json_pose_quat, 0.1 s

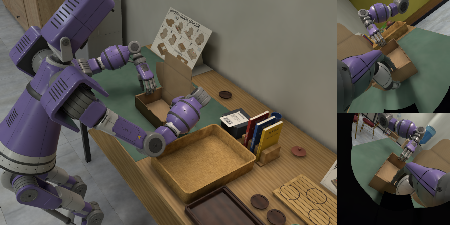R 535 -135 889, 1 13 -99, -1 99 13, 33, tips 15 22 124, 21 71 126, 4 69 125, -13 71 121. L 532 140 877, 0 -11 -99, 0 99 -11, 35, tips 16 -22 124, 21 -73 125, 4 -73 125, -13 -72 122. Base. Camera -261 -1156 1894, 47 64 -60, 82 -57 4
{"right": {"position": [0.535, -0.135, 0.889], "rotation": [0.007, -0.003, 0.998, 0.064], "gripper": 0.033, "thumb": [0.015, 0.022, 0.124], "index": [0.021, 0.071, 0.126], "middle": [0.004, 0.069, 0.125], "ring": [-0.013, 0.071, 0.121]}, "left": {"position": [0.532, 0.140, 0.877], "rotation": [0.002, -0.002, 0.999, -0.054], "gripper": 0.035, "thumb": [0.016, -0.022, 0.124], "index": [0.021, -0.073, 0.125], "middle": [0.004, -0.073, 0.125], "ring": [-0.013, -0.072, 0.122]}, "base": [0.000, 0.000, 0.000]}

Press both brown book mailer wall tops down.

{"right": {"position": [0.535, -0.136, 0.878], "rotation": [0.000, -0.002, 0.999, 0.053], "gripper": 0.037, "thumb": [0.015, 0.023, 0.124], "index": [0.021, 0.069, 0.126], "middle": [0.004, 0.075, 0.128]}, "left": {"position": [0.533, 0.141, 0.876], "rotation": [0.000, -0.003, 0.999, -0.053], "gripper": 0.031, "index": [0.021, -0.068, 0.125], "middle": [0.004, -0.069, 0.124], "ring": [-0.013, -0.070, 0.121]}}
